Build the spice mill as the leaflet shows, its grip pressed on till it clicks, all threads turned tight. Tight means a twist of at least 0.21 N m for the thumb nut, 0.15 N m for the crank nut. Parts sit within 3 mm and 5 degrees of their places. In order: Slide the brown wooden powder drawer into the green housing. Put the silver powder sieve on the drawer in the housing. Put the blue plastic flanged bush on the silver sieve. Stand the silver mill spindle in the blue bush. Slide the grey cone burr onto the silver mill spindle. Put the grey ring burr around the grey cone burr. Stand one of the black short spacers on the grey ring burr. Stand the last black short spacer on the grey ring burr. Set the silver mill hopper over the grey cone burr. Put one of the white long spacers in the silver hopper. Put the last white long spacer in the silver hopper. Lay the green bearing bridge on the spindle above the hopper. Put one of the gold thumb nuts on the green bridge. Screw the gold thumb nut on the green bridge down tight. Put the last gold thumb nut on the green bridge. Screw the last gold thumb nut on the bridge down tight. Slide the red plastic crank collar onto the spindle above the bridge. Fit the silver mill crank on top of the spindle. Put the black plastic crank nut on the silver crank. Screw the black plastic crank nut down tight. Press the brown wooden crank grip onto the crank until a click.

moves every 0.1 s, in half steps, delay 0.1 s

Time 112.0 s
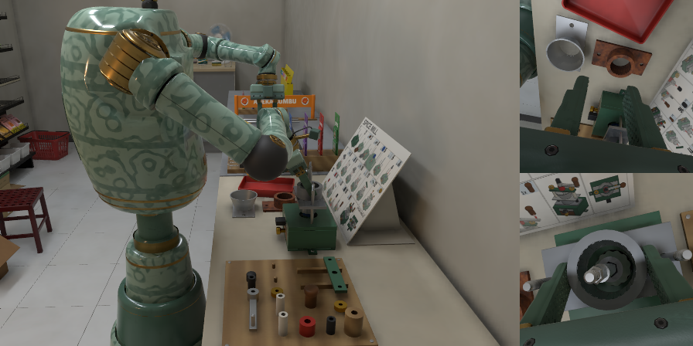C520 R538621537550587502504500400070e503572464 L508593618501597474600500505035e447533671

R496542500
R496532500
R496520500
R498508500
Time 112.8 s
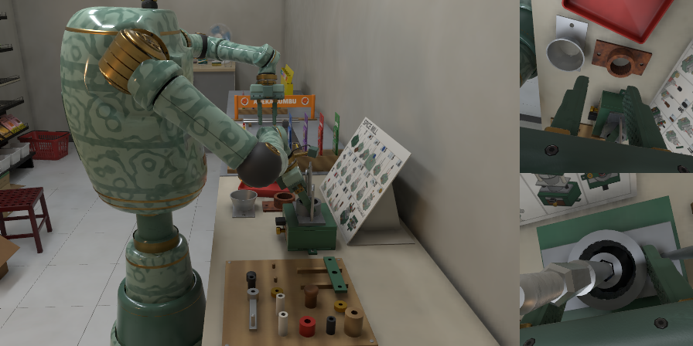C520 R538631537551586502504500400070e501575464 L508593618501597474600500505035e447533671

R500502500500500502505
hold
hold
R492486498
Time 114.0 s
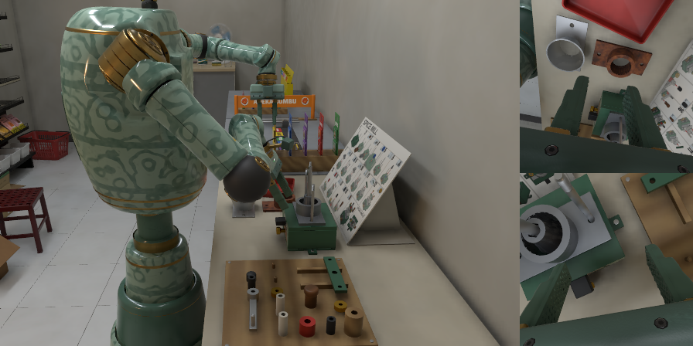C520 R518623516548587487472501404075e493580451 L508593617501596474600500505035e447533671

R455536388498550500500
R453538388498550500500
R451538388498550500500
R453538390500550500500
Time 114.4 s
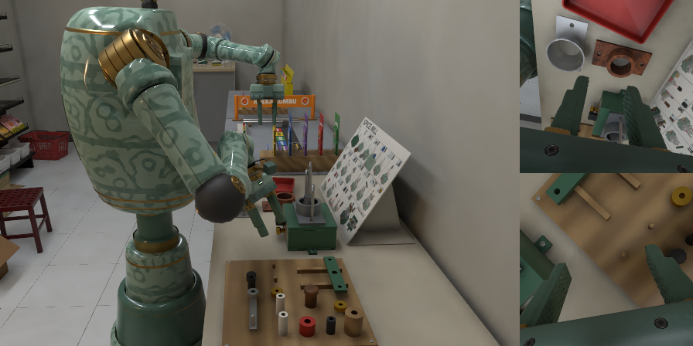C520 R510630495542587472443501417075e484582440 L508593618501596474600500505035e447533671

R453536392500550500500
R458532406498544500500
R467524427498534502500
R478516453500522502500
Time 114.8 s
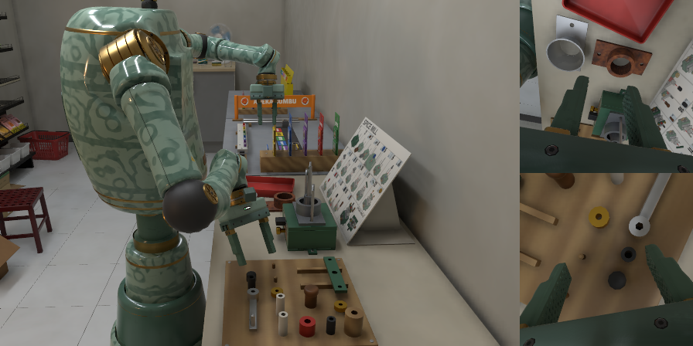C520 R500638472529587459418501443075e471579424 L508593617501597474600500505035e447533671

R491506480
hold
hold
hold
hold
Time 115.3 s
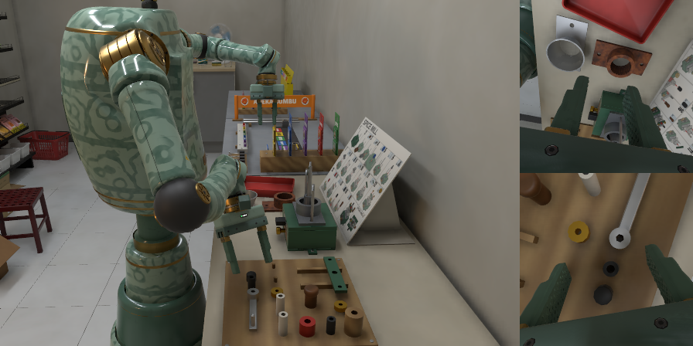C520 R498639470527587458415500447075e470578422 L508593618501597474600500505035e447533671

R498520500498500500460
R498540502498500500460
R498544502500500500464
R498536500
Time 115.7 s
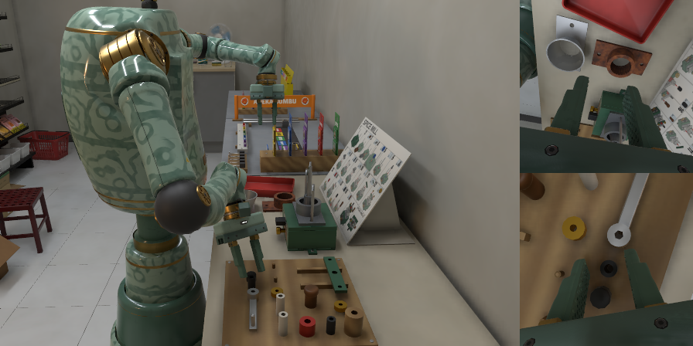C520 R498644470527586457415500447030e469580424 L508593618501597474600500505035e447533671

R498522500
hold
hold
hold
R500500500500500500470
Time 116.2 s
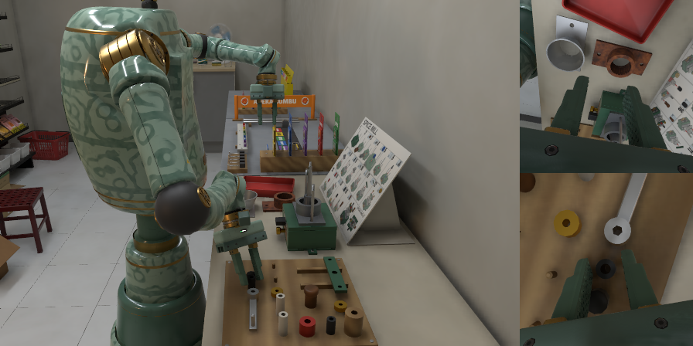C520 R498648470527586458415500447030e469581425 L508593618501597474600500505035e447533671

hold
hold
hold
R500486500
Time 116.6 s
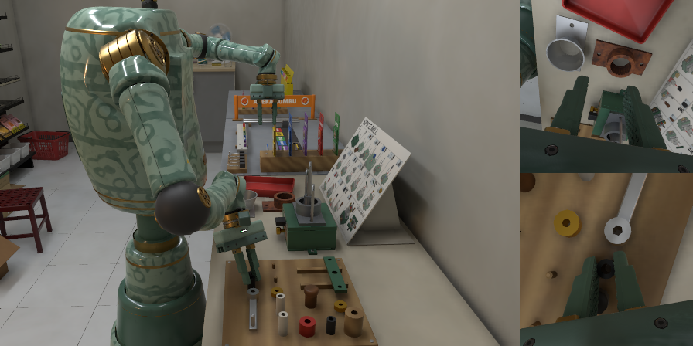C520 R498648470527586458415500447016e469581425 L508593618501597474600500505035e447533671

R500462500
R511442513500490500500
R531432535500472500500
R548428556500458500500
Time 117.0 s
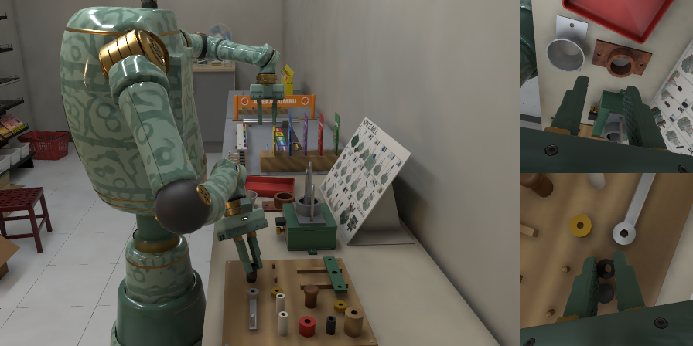C520 R500639472529587460419500442016e470579424 L508592617501597474600500505035e447533671

R555428566500452500500
R559430571500448498500
R559430573500448498500
R557430572500448500500
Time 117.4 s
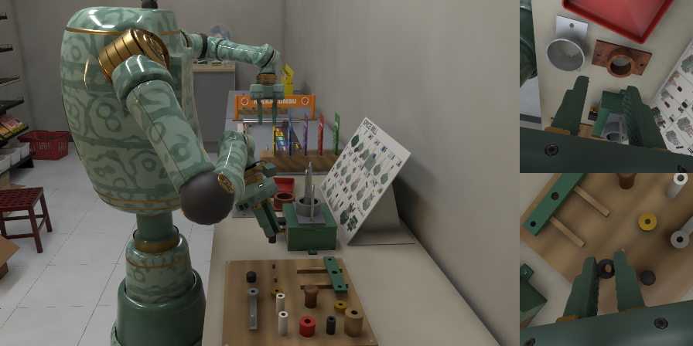C520 R512624487542587473445500416016e479578428 L508593618501597474600500505035e447533671

R557430572500448500500
R555430572500448500500
R555432574502450500500
R557444578502456500500
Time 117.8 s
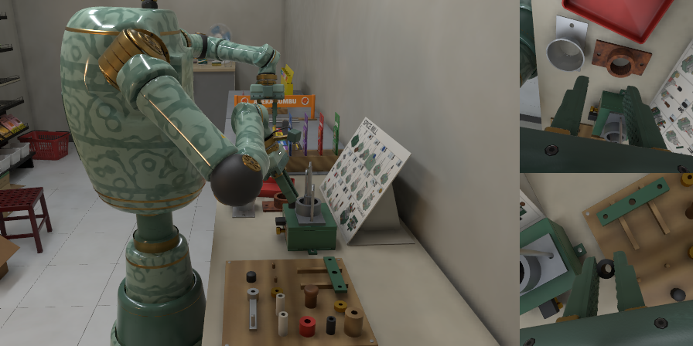C520 R526607505549587493486500401016e494570437 L508593618501597474600500505035e447533671

R559460583502466500500
R551476578500478498500
R539490562500490498500
R524500539
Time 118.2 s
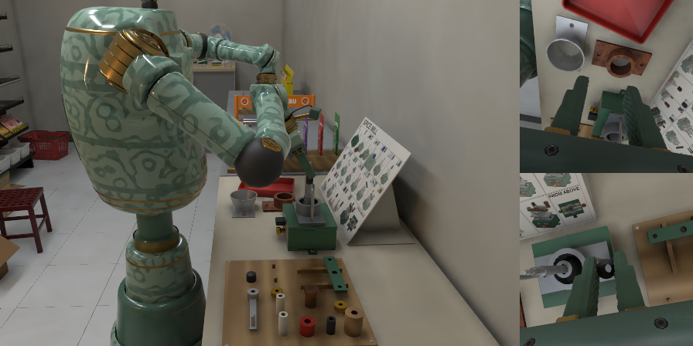C520 R537601521550587502504500400016e503567449 L508593618501597474600500505035e447533671

R509502514502500500500
hold
hold
hold
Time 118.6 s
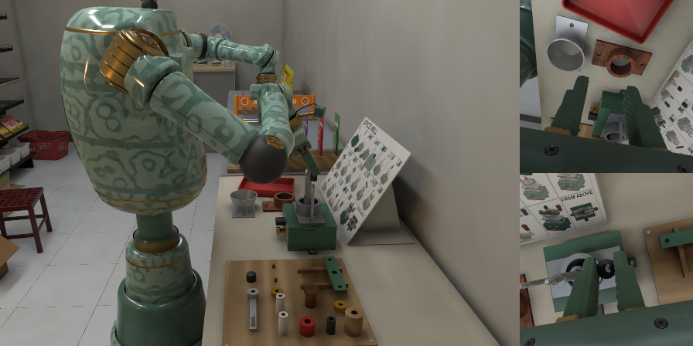C520 R539601523550587503504501400016e503568451 L508593617501597474600500505035e447533671

hold
hold
R500502500
hold
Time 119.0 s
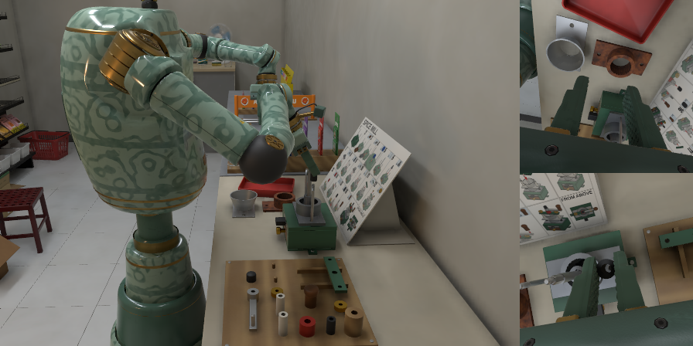C520 R539601523550587502504501400016e503568451 L508593618501597474600500505035e447533671

hold
hold
R498504498
R498512498498500498500
R498514498
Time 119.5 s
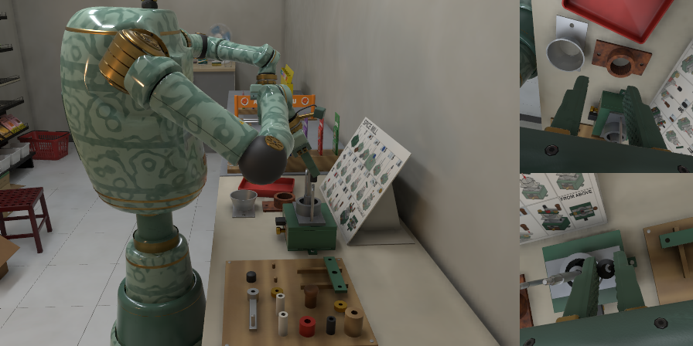C520 R539603523550586502504500400016e503568451 L508593618501597474600500505035e447533671

R498512500
hold
hold
hold
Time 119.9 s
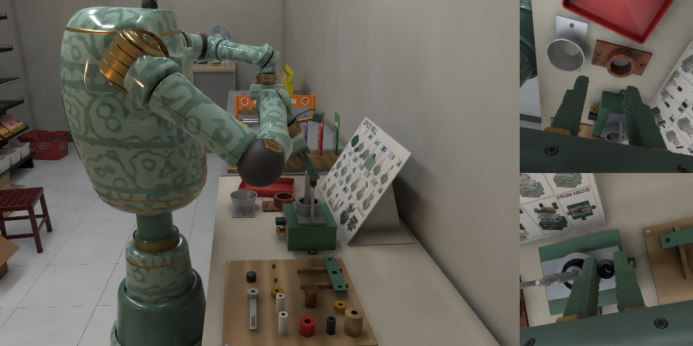C520 R538604523550586502504500400016e502569451 L508593618501597474600500505035e447533671

R500516500
R500530500
R500522500
hold
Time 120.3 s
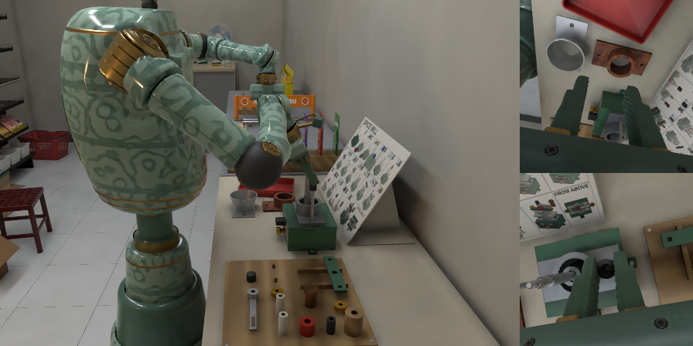C520 R539608523550586502504500400016e501571451 L508593618501597474600500505035e447533671

hold
hold
R498522498
R500546498
R500554500
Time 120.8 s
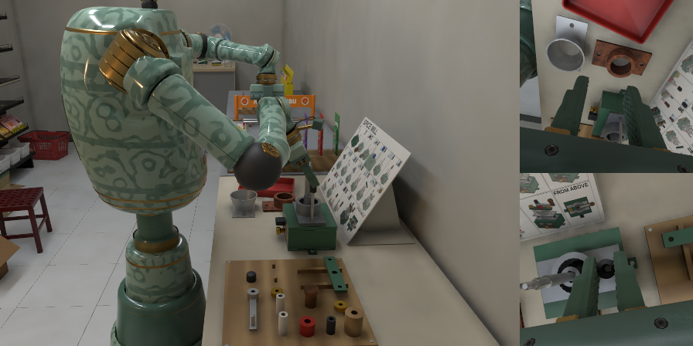C520 R538612523550586502504500400016e500573450 L508593618501597474600500505035e447533671

R498554500
R498554500
R498554500
R498544500
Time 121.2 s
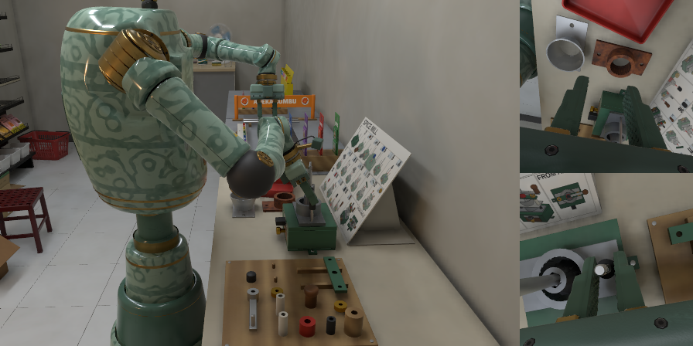C520 R539623523551586501504499400016e497575450 L508593618501597474600500505035e447533671

R500530498
R500514500
hold
R498500500
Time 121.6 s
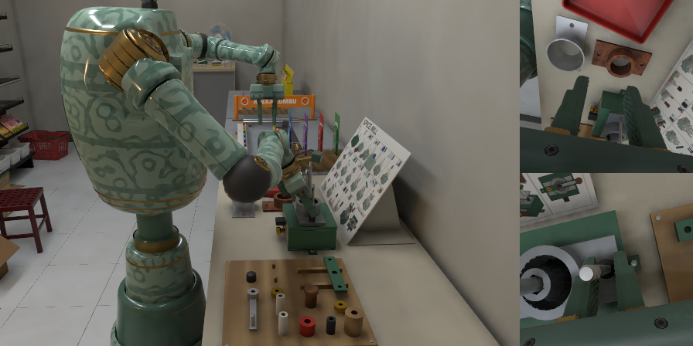C520 R539630523551586502504500400016e496577451 L508593618501597474600500505035e447533671

hold
R498498500500500500510
R500498500500500500507
hold
hold
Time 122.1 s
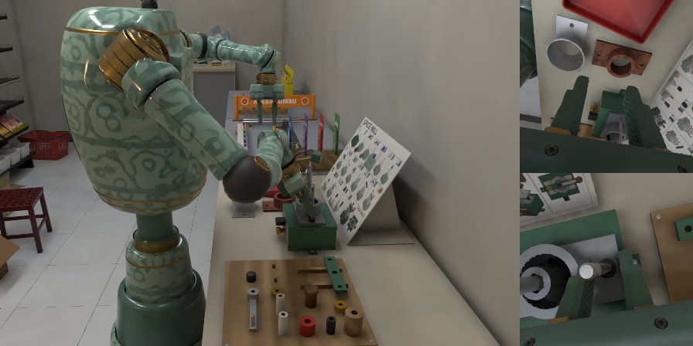C520 R538630523551586502504500400023e496577451 L508593618501597474600500505035e447533671

R496496500
R484474499
R470452495
R455438480
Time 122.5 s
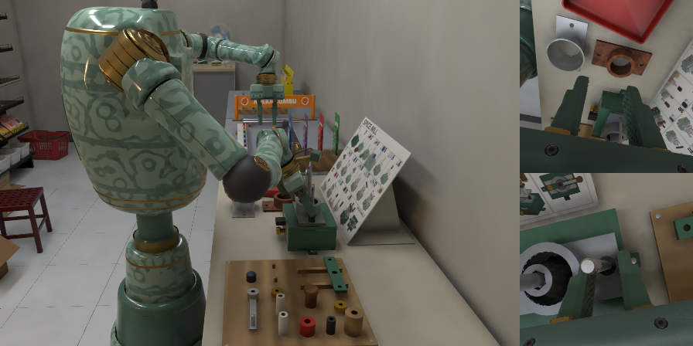C520 R536626523551586502504500400023e496577449 L508593618501597474600500505035e447533671

R450442460500504500500
R471474425500508500500
R499510394500510500500
R513530380500510502500
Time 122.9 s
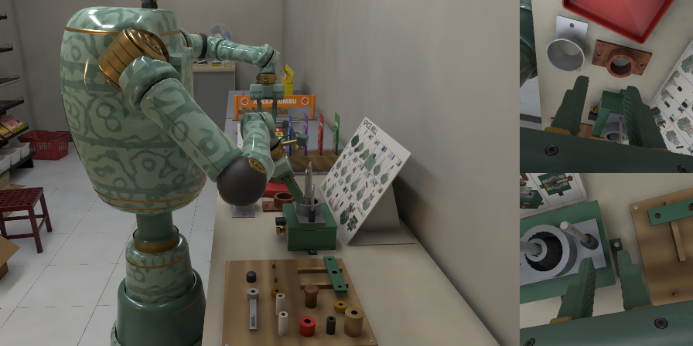C520 R529618511551586500500500400023e490574435 L508593618501596474600500505035e447533671

R515532379500510502500
R515530381500510500500
R515530381500510500500
R517530381498510500500
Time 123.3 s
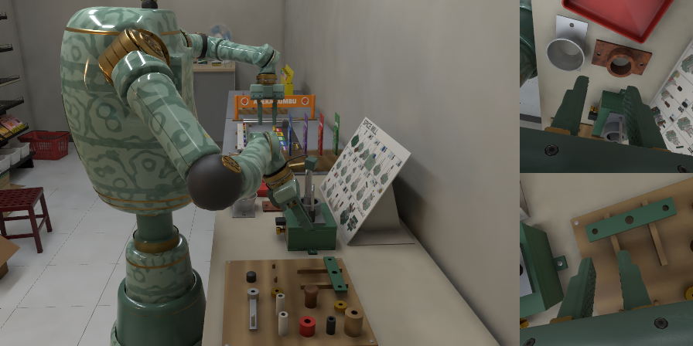C520 R532624488550586497494501400023e482567420 L508593617501596474600500505035e447533671

R517530381498510500500
R515530383500510500500
R515530383500510500500
R517528383500510500500
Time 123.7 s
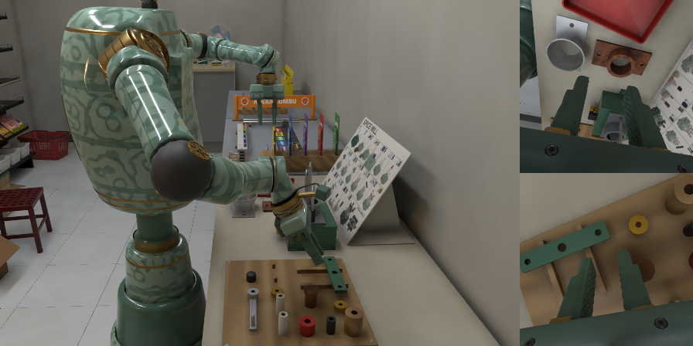C520 R536632458550586493486500401023e469555406 L508593618501596474600500505035e447533671

R515528389500510500500
R512524408500508500500
R509516432500506500500
R504508464
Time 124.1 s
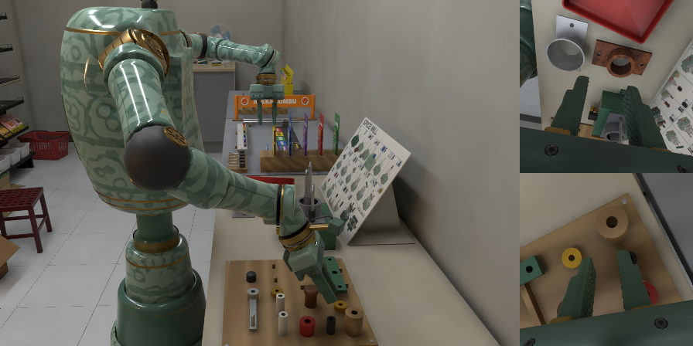C520 R539637436549586490480500402023e465551403 L508593617501597474600500505035e447533671

hold
hold
hold
hold
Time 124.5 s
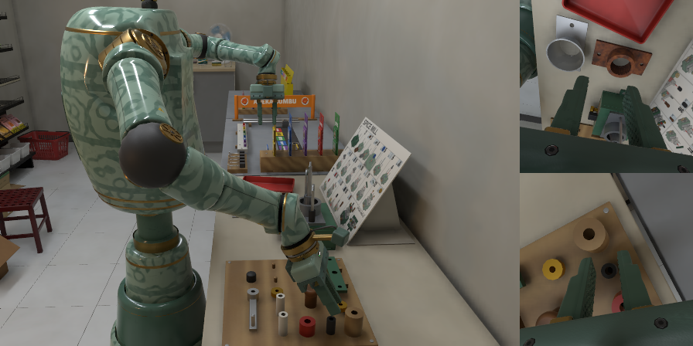C520 R540638433549586489479500402023e464550402 L508593618501597474600500505035e447533671

hold
R500498502
hold
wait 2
R498520502500500500507
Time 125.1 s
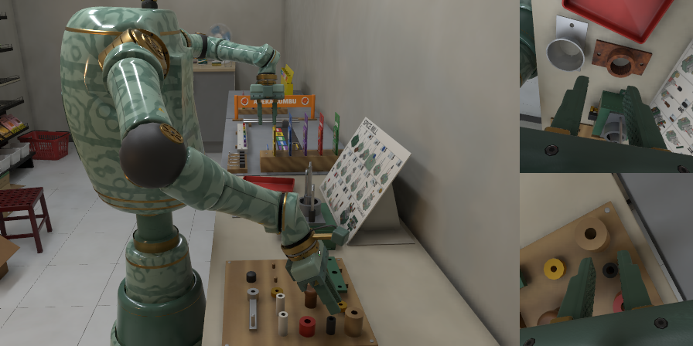C520 R540638433549586489479500402023e464550402 L508593618501597474600500505035e447533671

R496540502
R496546502
R498538502
R498522500
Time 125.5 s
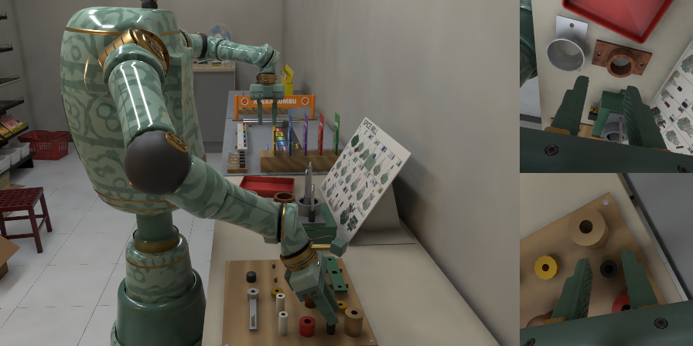C520 R539645434549586489479500402030e465554404 L508593617501597474600500505035e447533671

hold
hold
hold
R500500500
R500500500500500500470
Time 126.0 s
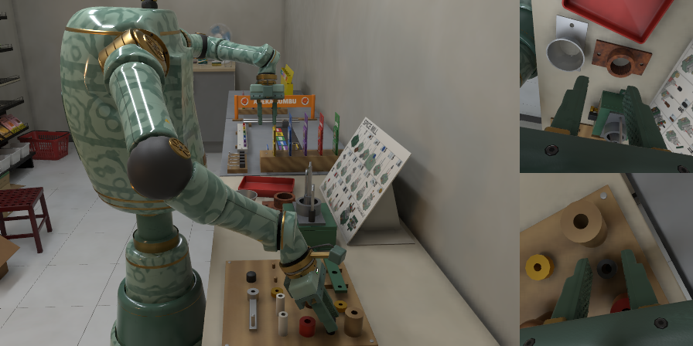C520 R539648434549586489479500402030e466556405 L508593618501597474600500505035e447533671

hold
hold
hold
R500494500
R500472502
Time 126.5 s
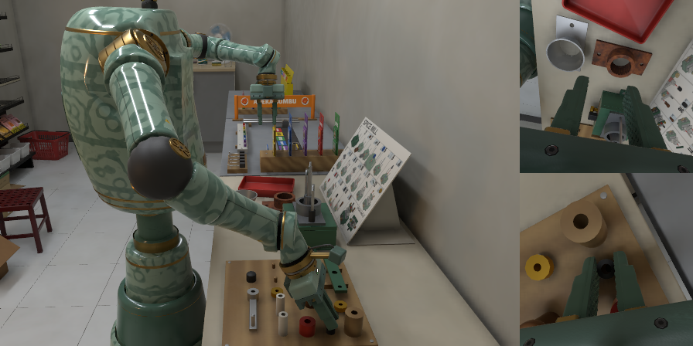C520 R539648434549587489479500402016e466556405 L508593618501597474600500505035e447533671

R498450508
R494446542500498500500
R489454578500496500500
R488460600500494500500
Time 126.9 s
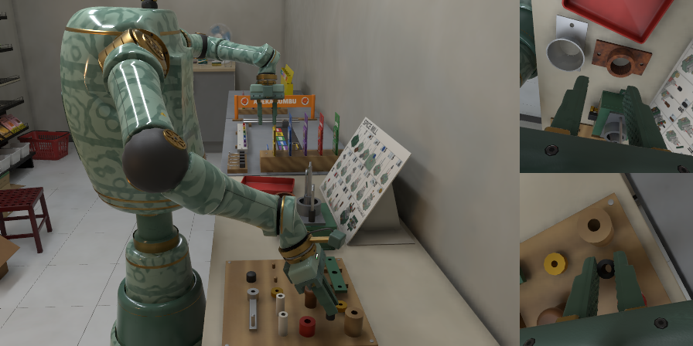C520 R538639438549586490479500402016e465552403 L508592617501597474600500505035e447533671

R487462608500494500500
R487464610500494500500
R487464610500494500500
R485464609500494500500e548536544
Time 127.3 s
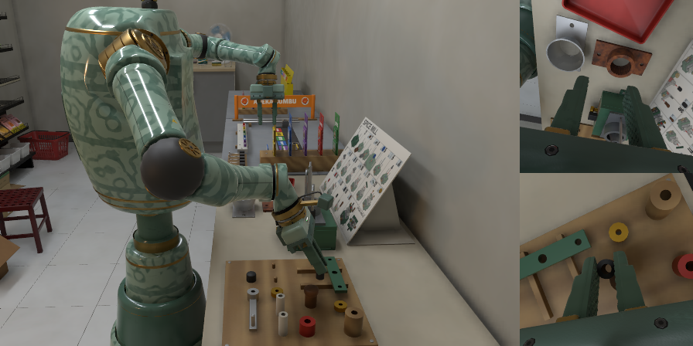C520 R535630463550586492484500401016e473560410 L508593618501597474600500505035e447533671

R485464609500494500500
R487462610500494500500
R487462610500492500500
R487464610500492500500
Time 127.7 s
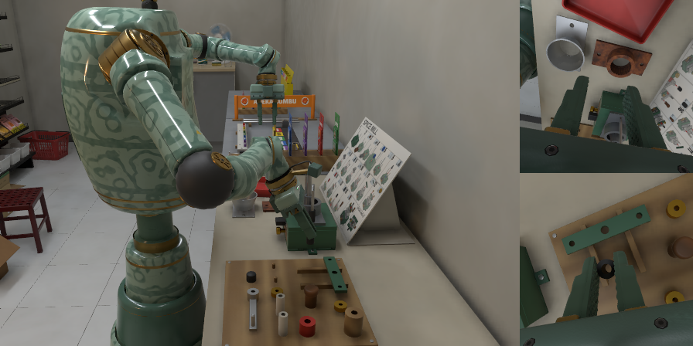C520 R532622488550586494488500401016e485569424 L508593618501597474600500505035e447533671

R485464609500494500500
R487464608500494500500
R487464608500494500500
R487464610500494500500
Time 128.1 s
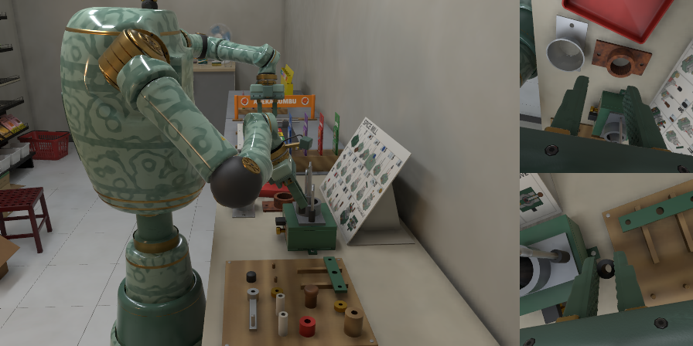C520 R529614512550587497493500400016e495575445 L508593618501597474600500505035e447533671

R485464609500494500500
R485462609502492500500
R489462608502492500500
R512466601500492500500
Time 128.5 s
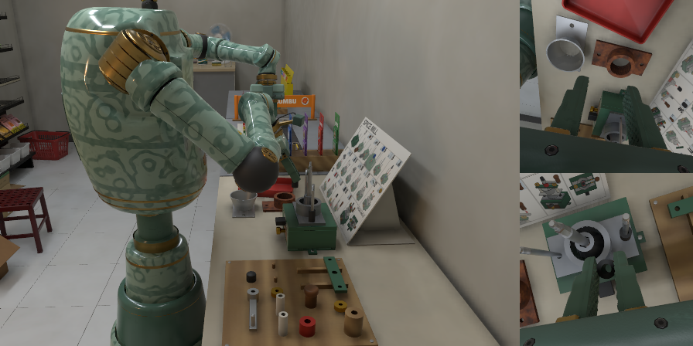C520 R527607533550587499498500400016e501576463 L508593618501597474600500505035e447533671

R534470590500492500500
R550480556502494500500
R551492522502496498500
R534498503
